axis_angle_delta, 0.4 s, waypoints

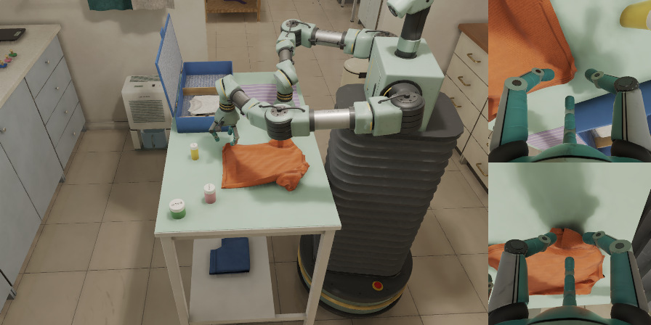R 403 -55 903, -1 3 -100, -88 48 2, 47, tips 0 -31 147, 27 16 147, -27 16 147. L 620 18 904, 6 -6 -100, 95 30 4, 55, tips 0 36 147, 30 -18 146, -31 -17 147. Base. Camera 397 1230 1855, 9 -74 -66, -99 -12 -1

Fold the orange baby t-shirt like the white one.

right position: -0.1 0.0 -4.5; rotation: 0.01 0.02 -1.00 3.5; gripper: 4.7; thumb: 0.0 0.0 -0.1; index: 0.0 0.0 0.0; middle: 0.0 0.0 0.0
left position: 0.1 0.0 -4.5; rotation: 0.13 -0.99 0.11 0.1; gripper: 5.5; thumb: 0.0 0.0 0.0; index: 0.0 -0.1 0.0; middle: 0.0 0.0 -0.1
base: 0.0 0.0 0.0
